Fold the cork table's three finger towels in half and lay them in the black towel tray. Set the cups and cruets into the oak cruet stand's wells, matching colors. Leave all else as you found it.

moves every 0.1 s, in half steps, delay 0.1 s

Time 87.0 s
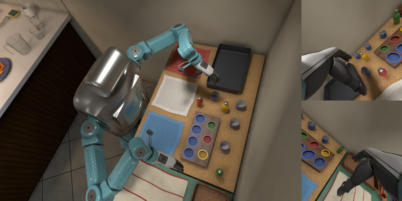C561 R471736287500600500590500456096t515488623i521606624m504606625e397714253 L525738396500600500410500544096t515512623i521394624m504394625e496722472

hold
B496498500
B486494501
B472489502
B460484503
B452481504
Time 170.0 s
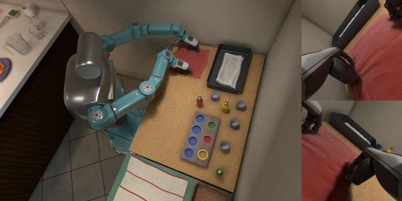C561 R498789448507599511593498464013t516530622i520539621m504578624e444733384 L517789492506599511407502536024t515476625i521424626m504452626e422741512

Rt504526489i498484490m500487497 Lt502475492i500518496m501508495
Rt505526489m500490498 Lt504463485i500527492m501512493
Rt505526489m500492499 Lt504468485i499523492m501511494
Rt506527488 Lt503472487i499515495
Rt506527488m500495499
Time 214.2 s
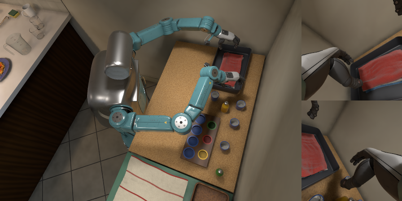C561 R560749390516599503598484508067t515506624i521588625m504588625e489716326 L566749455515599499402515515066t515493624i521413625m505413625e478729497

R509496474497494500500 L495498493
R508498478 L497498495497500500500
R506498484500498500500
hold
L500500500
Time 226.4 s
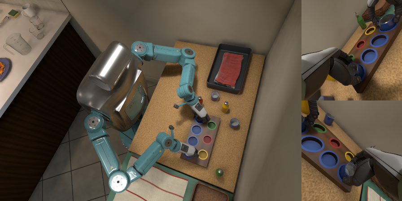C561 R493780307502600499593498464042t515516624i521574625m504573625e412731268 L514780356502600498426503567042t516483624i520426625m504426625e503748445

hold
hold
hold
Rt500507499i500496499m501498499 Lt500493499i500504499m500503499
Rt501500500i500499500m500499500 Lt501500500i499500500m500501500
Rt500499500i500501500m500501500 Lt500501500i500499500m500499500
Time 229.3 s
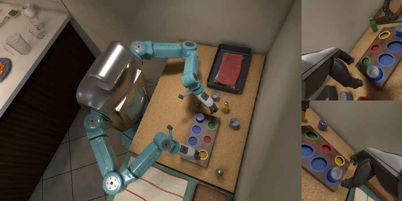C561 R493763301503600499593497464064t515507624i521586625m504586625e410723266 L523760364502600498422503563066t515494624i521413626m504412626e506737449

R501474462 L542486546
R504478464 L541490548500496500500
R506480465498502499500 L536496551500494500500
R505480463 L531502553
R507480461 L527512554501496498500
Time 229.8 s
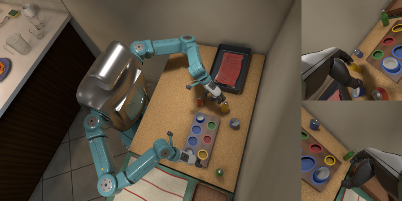C561 R493757291503600499593497464064t515507624i521586625m504586625e406720264 L534758377502600498419503559066t515494624i521413626m504412626e505735459

R509482461 L524524555501494498500
R509484461 L520532548500496500500
R511484459 L516538543
R515486458498502499500 L510548532500498500500
R515488458 L508556522
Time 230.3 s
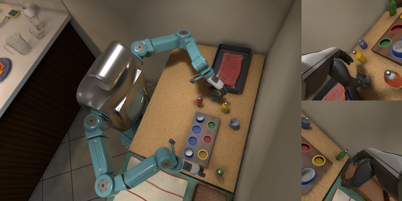C561 R496752280503600499593497463064t515507624i521586625m504586625e404718263 L540766390502600498418503557066t515494624i521413626m504412626e501736472

R515490460500500497500 L504558511
R514492462500500497500 L502552504
R513496466 L500544500e496508505
R512498473498502499500e503492500 L500536500e497506503
R508498481 L502526501
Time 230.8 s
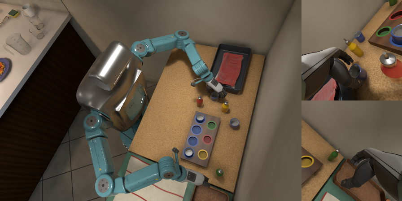C561 R500750270504600498593495463064t515507624i521586625m504586625e405718263 L540779392502600498417503556066t515494624i521413626m504412626e498741476

R504498485 L499518502
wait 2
L500500500
hold
Lt500496500i500502500m500503500
Lt500494500i500504500m500505500
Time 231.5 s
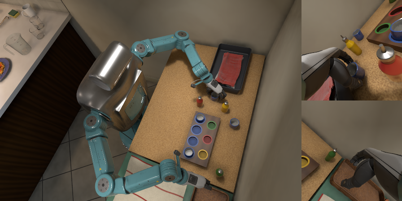C561 R501750267505600498592495462064t515507624i521586625m504586625e405717264 L540783392502600498417503556066t515494624i521413626m504413626e497742476

Lt500494500i500504500m500505500
Lt500495500i500505500m500505500
Lt500496500i500505500m500505500
Lt500496500i500505500m500506500
Lt500496500i500505500m500506500
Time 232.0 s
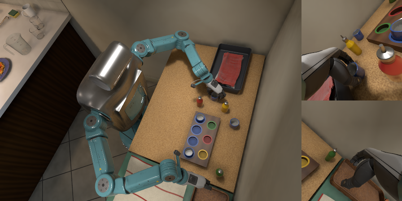C561 R501750267505600498592495462064t515507624i521586625m504586625e405717264 L540783392502600498417503556051t516486624i521420626m504421626e497742476

Lt500496500i500505500m500506500
Lt500496500i500505500m500506500
Lt500501500i500502500m500500499
Lt500495499i500502499m500502499
Lt500489499i500505499m500503499
Lt500485498i500508499m500505499
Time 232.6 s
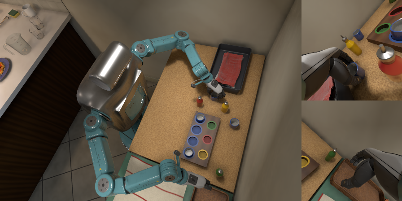C561 R501750267505600498592495462064t515507624i521586625m504586625e405717264 L540783392502600498417503556045t516485625i521425625m504425625e497742476

hold
Lt501486498i500509499m500507499
hold
hold
L500494500t501488498i500507498m500506498
L500484500t501490499i500506499m500505499
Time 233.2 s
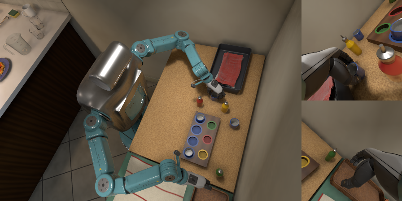C561 R501750267505600498592495462064t515507624i521586625m504586625e405717264 L540783392502600498417503556042t515483625i521426626m504426626e497742476

L500474500
L500468500t501488498i499506499
L500460497t501486498i499507499
L498454493t501485497i499508498m500506498
L494448482502502501500
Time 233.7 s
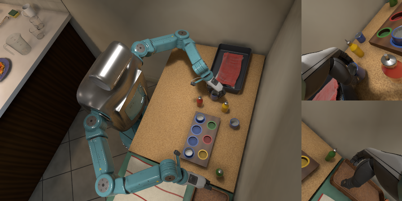C561 R501750267505600498592495462064t515507624i521586625m504586625e405717264 L540776392502600498417503556042t516483625i521426625m504426626e498740476

L490446471
L487452463500504500500t500486498i500508499
L482464459
L479472454500504500500
L476478448500506500500
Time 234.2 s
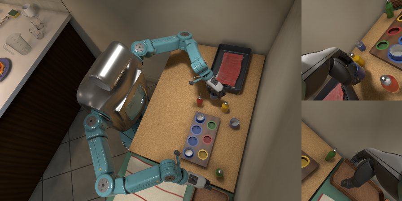C561 R501750267505600498592495462064t515507624i521586625m504586625e405717264 L537763384502600499419503558042t516483624i521426625m504426626e503737468

L472484443500508500500
L469488440500508500500e513494451
L468494442500508500500
L468498444500508500500
L466502448500506500500
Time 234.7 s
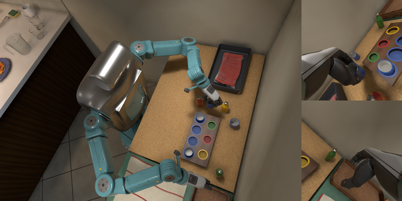C561 R501750267505600498592495462064t515507624i521586625m504586625e405716264 L529759369502600499423502564042t515483624i521427625m504426626e506736454

L462502449498506499500
L459504450498508499500
L459504452500508500500
L459506452499508502500
L461508454500506500500
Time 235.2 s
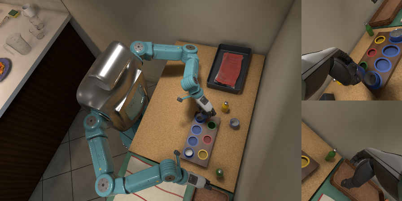C561 R501750267505600498592495462064t515507624i521586625m504586625e405716264 L519760355502600498427503569042t515483624i521427625m504426626e507737441

L461514456500506500500
L462518458500506500500e495504462
L467526462500506500500
L473528467
L481530479499502502500
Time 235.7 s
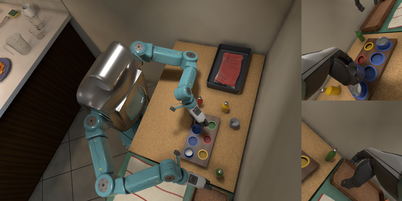C561 R501750267505600498592495462064t515507624i521586625m504586625e405717264 L509764343502600498431503573042t515483624i521427625m504426626e505739430

L491528489
L498526496
L498524499
L499520502
L500518500
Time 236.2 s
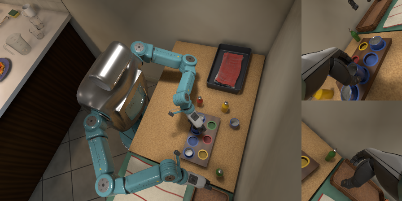C561 R501750267505600498592495462064t515507624i521586625m504586625e405717264 L506772340501600498432502573042t515483624i521427625m504426626e503743428

L500518500
L500516500
L502514501
L500512500
L500512500
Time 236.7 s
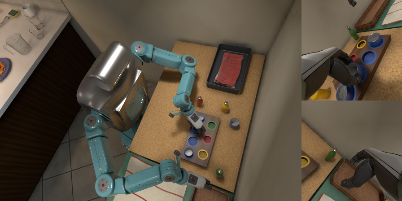C561 R501750267505600498592495462064t515507624i521586625m504586625e405717264 L506776340501600498432502573042t515483624i521427625m504426626e502746429

L500512500
L499514502
L497514500
L497514500
L496514502
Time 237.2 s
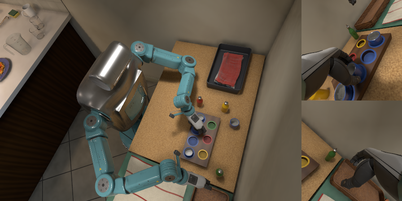C561 R501750267505600498592495462064t515507624i521586625m504586625e405717264 L506778340502600498432503573042t515483624i521426625m504425626e502747429

L496512502
hold
L496510502
hold
L496508502
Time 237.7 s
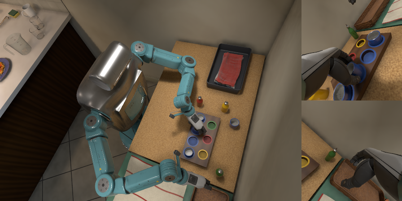C561 R501750267505600498592495462064t515507624i521586625m504586625e405717264 L507779339502600497432503573042t514482624i521426625m504425626e502747429

L499502502
L500498500500500500500
L500496500500500497500
L500494500501500496500
L502496501501500493500
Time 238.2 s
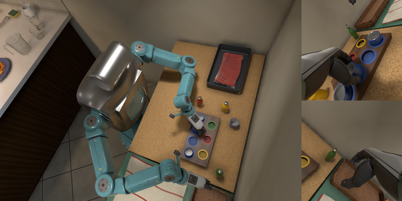C561 R501750267505600498592495462064t515507624i521586625m504586625e405717264 L507778339502600498432503573042t515483624i521426625m504425626e502747429

L500498500501500493500
L499500502502500491500
L497500500502500491500t502486498m501507498
L496502499502500491500
L496502499502500491500
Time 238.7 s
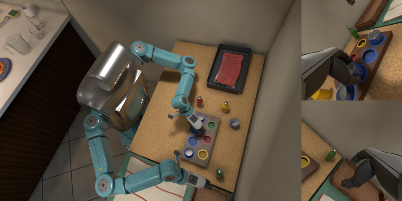C561 R501750267505600498592495462064t515507624i521586625m504586625e405717264 L507778340509600499432507573042t515483624i521427625m504425626e502746429

L498502499
L500500500500500497500
L500500500
hold
hold
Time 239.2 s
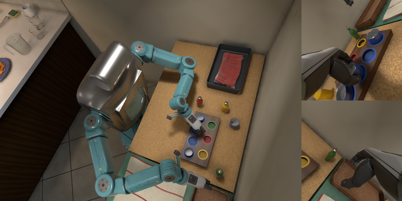C561 R501750267505600498592495462064t515507624i521586625m504586625e405717264 L506778340514599500433509573042t516483624i521427625m504426625e502747428

L500502500
L500506500
L500508500
L500508500e502496501
L500506500
L500506500
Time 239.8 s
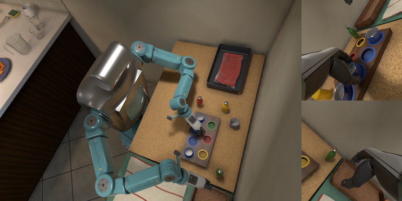C561 R501750267505600498592495462064t515507624i521586625m504586625e405717264 L506780340514599500433509573042t516483624i521427625m504426625e502747428

hold
L500504500
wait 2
Lt500489498i499506499m500505499
Lt500496500i500502500m500502500
Lt500501500i500499500m500499500
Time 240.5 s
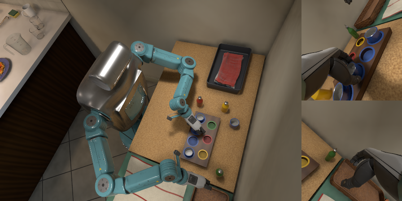C561 R501750267505600498592495462064t515507624i521586625m504586625e405717264 L506781340514599500433510573042t516483624i521427625m504426625e502747428

Lt500501500
Lt500501500i500498500m500498500
Lt500502500i500497500m500497500
Lt500505500i500493500m500494500
Lt500509500i500489500m500490500
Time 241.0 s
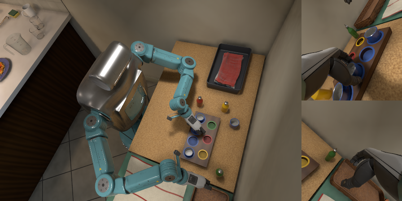C561 R501750267505600498592495462064t515507624i521586625m504586625e405717264 L506781340514599500433509573048t516486625i521423625m504422626e502747428

Lt499507500
Lt499504500
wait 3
Lt500499500
hold
hold
L500492500
L500484500
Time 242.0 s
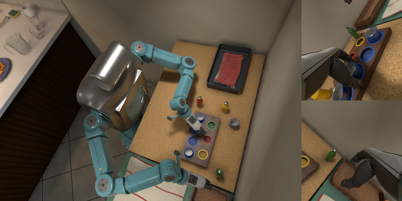C561 R501750267505600498592495462064t515507624i521586625m504586625e405717264 L506781340514599500433509573065t515493625i521413626m504414625e502747428

L500474500
L500468500
L503464500
L508462499500498503500
L526458501497496510500
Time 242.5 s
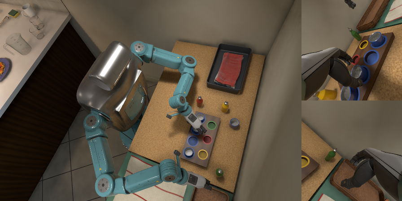C561 R501750267505600498592495462064t515507624i521586625m504586625e405717264 L507773340513599500432509573065t515493625i521413626m504414625e503744427

L546460502493492515500
L557470501494490513500
L560482501498490509500
L560490503499490504500
L562496508500490503500
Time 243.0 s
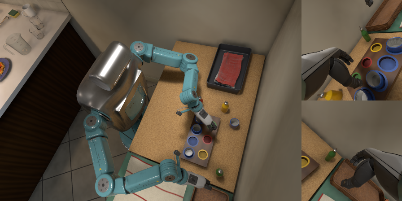C561 R501750267505600498592495462064t515507624i521586625m504586625e405717264 L520765340503600497426504567065t515493625i521413626m504414625e505739428

L563496512502490501500e505482504
L565496510500490500500e506482502
L565498510500490500500
L562500510502490501500
L560498509501492498500
